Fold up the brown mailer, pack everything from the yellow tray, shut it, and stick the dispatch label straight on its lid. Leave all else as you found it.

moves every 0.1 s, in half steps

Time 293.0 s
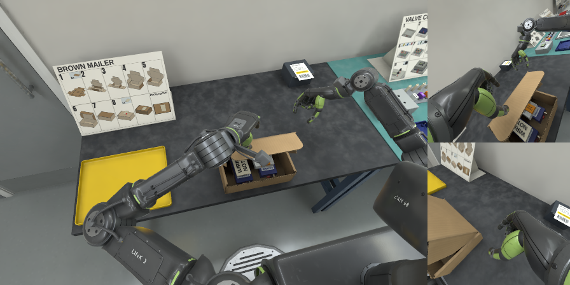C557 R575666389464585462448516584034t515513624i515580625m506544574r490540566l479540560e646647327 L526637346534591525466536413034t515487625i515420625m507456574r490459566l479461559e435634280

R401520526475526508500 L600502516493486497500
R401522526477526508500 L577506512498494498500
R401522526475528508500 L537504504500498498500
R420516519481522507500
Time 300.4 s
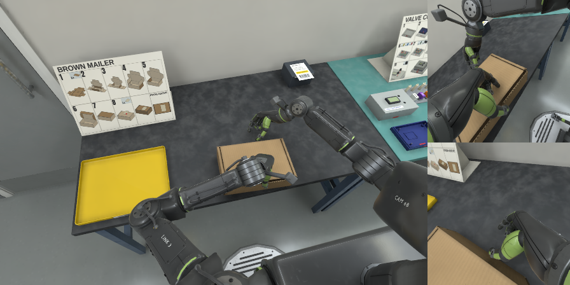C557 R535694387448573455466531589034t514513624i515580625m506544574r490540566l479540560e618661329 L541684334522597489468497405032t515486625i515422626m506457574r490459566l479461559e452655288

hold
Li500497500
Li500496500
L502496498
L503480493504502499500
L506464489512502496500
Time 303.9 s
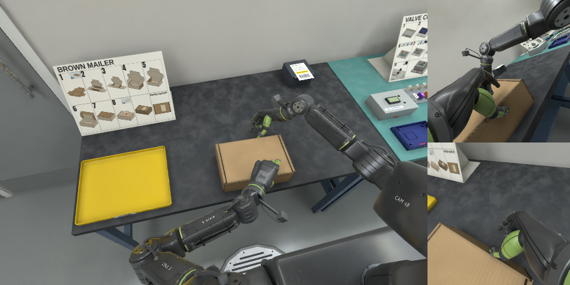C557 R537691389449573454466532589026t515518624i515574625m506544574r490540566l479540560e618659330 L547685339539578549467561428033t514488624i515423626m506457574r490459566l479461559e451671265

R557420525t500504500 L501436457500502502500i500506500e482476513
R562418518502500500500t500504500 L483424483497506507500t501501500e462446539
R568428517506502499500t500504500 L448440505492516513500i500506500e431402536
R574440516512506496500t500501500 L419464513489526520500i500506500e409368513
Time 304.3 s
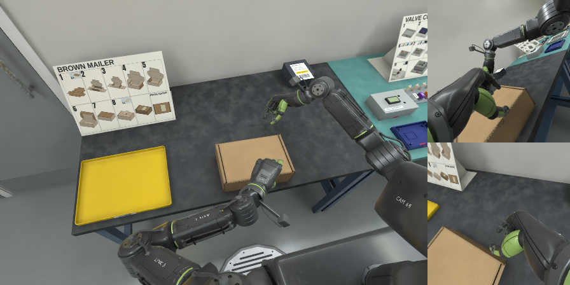C557 R550675394448574457467529590019t516522624i515569625m506544574r490540566l479540560e626652333 L543673334537581545460558429031t515489624i515429626m506457574r490459566l479461559e443660270

R580458517523510492500t500504499i501495499m500500499l500500499 L403474516487528520500i499506500e412352492
R584476517531512489500t499500500i500499500m499500500l500499500 L405478516487526520500i500506500e428354483
R577488514531514489500t500505499i500495499m500500499 L417480514489522518500i500506500
R565490512527512490500t501510498i501491498m500500497r500500497l500500498 L433482511490520514500i501507500
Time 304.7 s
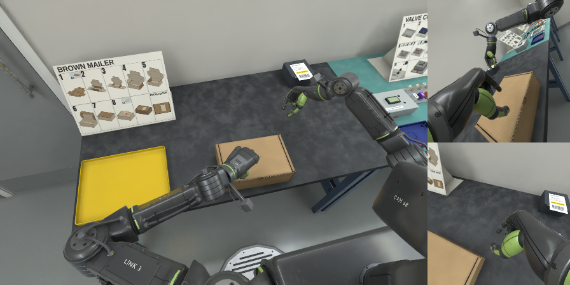C557 R567670398451584477477513596015t515525624i516566625m506544574r490540566l479539559e640651328 L523668337532589531439545434027t515489624i515437626m506457574r490459566l479461559e428631267

R559492513525510490500t500501500i500502500m500500501r500501500l500501500 L439486512490518512500i501507500
R555492513523510492500t499497501i499506501m500500502r500500501l500500501 L441488512490516514500i501507500
R552494510521510492500 L443488511492514513500i500507500
R552494510521510492500 L447486509492516511500t500497500i500506499
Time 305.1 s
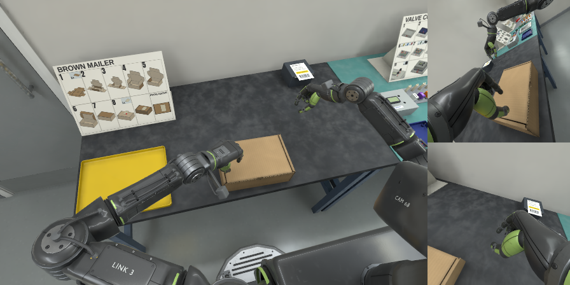C557 R579669402456590495484497599015t515526624i515568625m506544574r490540566l479539560e649651323 L510666340526594522428535439023t515489624i516445626m506457574r490459566l479461559e425615264

R552492510523510490500 L447486509492516511500t500491500i501506498e494498491
R565492512529512489500 L435484511490520516500t500492500i500502499
R583490515535514488500 L415482514487526520500t500492500
R596490519538518486500 L404478518487530522500t500493500i500499501
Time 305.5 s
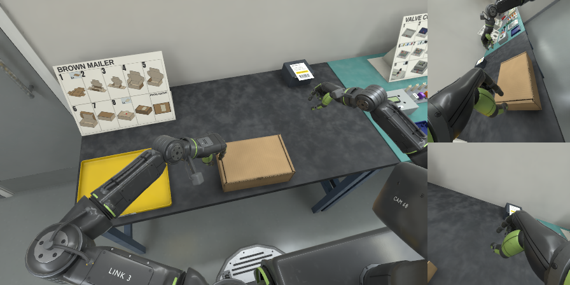C557 R594667405464591518492478597015t515526624i515568625m506544574r490540566l478539560e658650315 L495663342518598512417522448012t515480624i517450625m506457574r490459566l479461559e425615263

R597492521540518485500 L404478518487530522500t500493500
R597504521540518485500 L429484512490522516500t500493500
R594516519540518485500 L470492505t500493500
R592526517540518485500 L496498499t500494500
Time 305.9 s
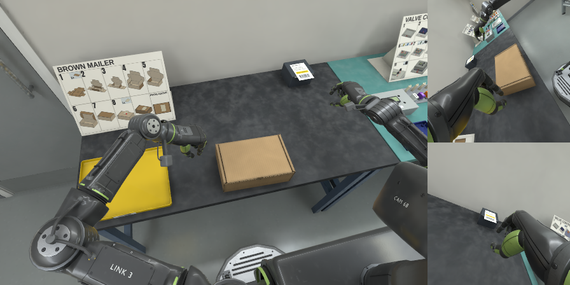C557 R614667411478585548500451587015t515526624i515568625m506544574r490540566l478539560e667651304 L480660345509600504409510461004t515471624i517449626m506457574r490459566l479461559e426614266

R592532517540518485500 Lt500494500
R590536520538518486500 Lt500494500
R590538520538518484500 Lt500494500
R588538520540518483500 Lt500495500
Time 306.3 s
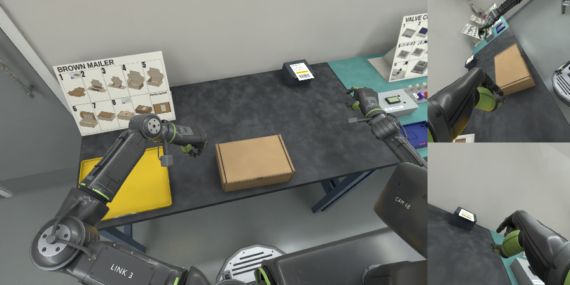C557 R634673417493568573503427569016t515526624i515568625m506544574r490540566l478539560e662665294 L480660345508600504408509461000t515464625i517449626m506457574r490459566l479461559e426614266

R586540520538518486500 Lt500495500
R559534513527514490500 Lt500494500
R523518504 Lt500496499i500504499
Lt501491497i502510497m500500498r500500498l500499499
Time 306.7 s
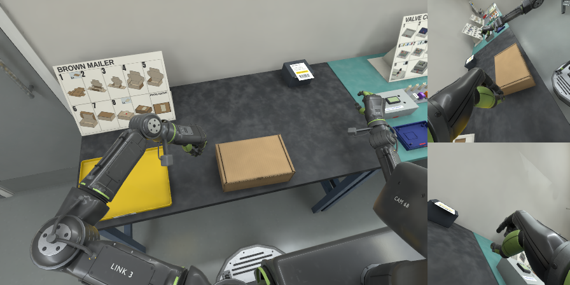C557 R648679421505553585503415553016t515526624i515568625m506544574r490540566l478539560e645680292 L480660345508600504409509461000t515460625i517448626m506457574r490459566l479461559e426614266

Lt501487495i502514495m501500497r500500497l501500497
Lt501485494i502515494m501500497r500500497l501500497
Lt501486495m500500497r500500497l501499497
Lt501488495i502512495m500500497r500500497l500500498
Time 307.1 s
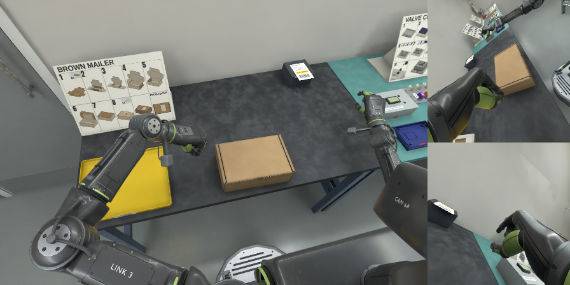C557 R648679421506553585503415553016t515526624i515568625m506544574r490540566l478539560e645680292 L480660345508600504409509461000t514459624i517450625m507457570r490460562l479461556e426614266

R500496498 Lt502487495i503513495m500500497r500500497l500500498
Lt502485494i503514494m500500497r500500497l500500498
Lt502486495m500500497r500499497l500499498
Lm500500497l500499498
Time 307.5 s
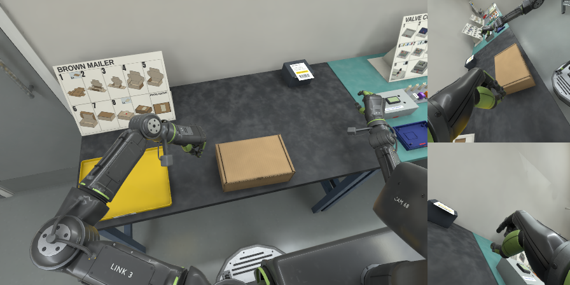C557 R648678421506553585503415553016t515526624i515568625m506544574r490540566l478539560e645680292 L480660345508600504409509461000t513454622i524456624m506457566r490459558l479460553e426614266

Li495507497r500499498
Lm500499498r499499498l500499499 B500499502
Li497507497l500499499 B499494513
Lt506504502i498498500m500499502r500500502l500500501 B498487530
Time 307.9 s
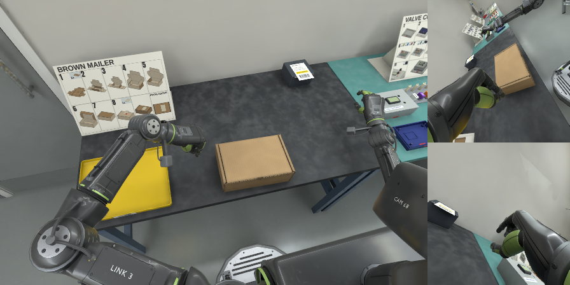C557 R646678422505553585502415553016t515526624i515568625m506544574r490540566l478539560e645680293 L479660344509600504409509460000t509452621i519456623m506456564r490458556l478459551e427614265

R502498498 Lt506503502m500500505r500501504l501501504 B498479546
Lm500501506r500501505l501501505 B498473558
Lt507501501i499496501m500501505r500501505l501501504 B498470564
Lt507502502i499494502m500500504r500500504l500501503 B497471563
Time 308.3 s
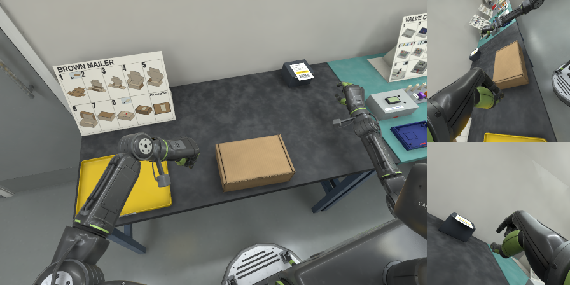C557 R627678436491553584494415553016t515526624i515568625m506544574r490540566l478539560e646680309 L475660332508600505417509445000t508455622i518456623m506457570r490460562l479460556e435614246

Lm500500503r500500503 B498475555
Lt507503502m500500502l500500502 B498481542
Li499495502m500500502r500500501 B499489525
Lr500500501
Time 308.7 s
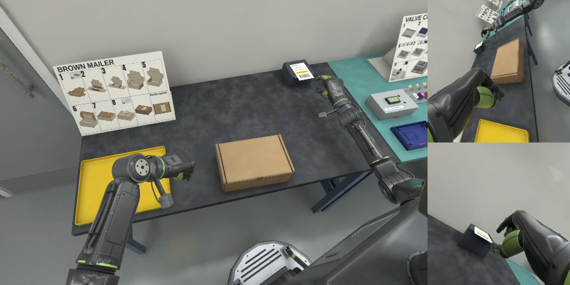C557 R610679445480553582487415552016t515526624i515568625m506544574r490540566l478539560e645680321 L473660322507600506424509435000t508455623i518454624m506457573r490460565l479461559e444614231

hold
Lt508489496i501509496m500500499r500500499l500500499
Lt508488496i501510496m500500497r500500497l501500497
Lm500500497
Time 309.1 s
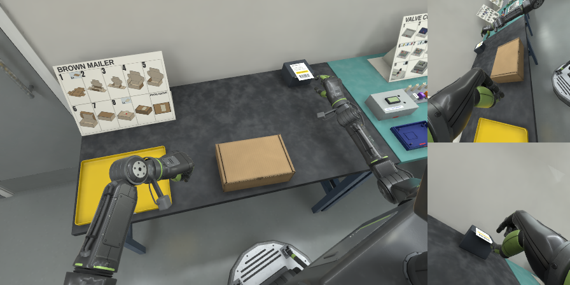C557 R609678445480553582487415551016t515526624i515568625m506544574r490540566l478539560e645680321 L472660322507600506424509435000t508453622i518455623m506457572r490460564l479461558e444614231

Lt507505502i499494502m500500497r500500497l501500498
Lr500499499l500500499
Lm500500501r500500501l500500501
Lt508501501i500498501m500500503r500500503l500500502
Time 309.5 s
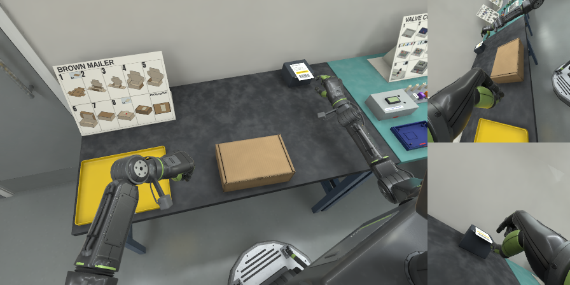C557 R610678445480553582487415551016t515526624i515568625m506544574r490540566l478539560e645680321 L473660322507600506424509435000t508455623i518454624m506457570r490459562l479461556e444614231

Lt508497500i500501500m500500502r500500502
Lt507501501i499498501
Lt507503502i499495502m500500501r500500501l500500501
hold
Lm500500501r500500501l500500501
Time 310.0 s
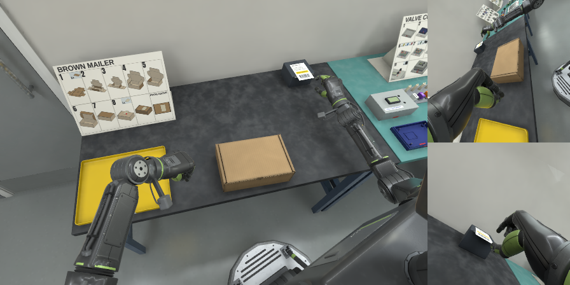C557 R610678445480553582487415551016t515526624i515568625m506544574r490540566l478539560e645680321 L473660322507600506424509435000t508455623i518454624m506457573r490459565l479461558e444614231

Lt509488496i502510496m500500498r500500499l500500499
R501500504 Lm500500497r500500497l501500497
R499518531 Lt507502501i498497501m500500497
R493534558 Lt505506502i496493502m500500498
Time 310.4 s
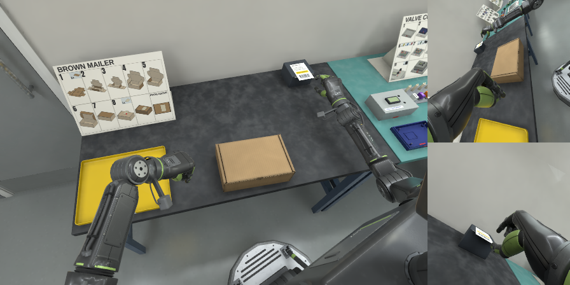C557 R610680447480553583487415551016t515526624i515568625m506544574r490540566l478539560e643680323 L473660322507600506424509435000t510452622i521456623m506457570r490459562l479461556e444614231

R488534563 Lm500500501r500500501l500500501
R487522555500498500500 Lt506504502m500500503r500500502l500500502
R487512545 Lt507502502i499496502r500500503l500500502
R488506536 Lm500500502l500500502
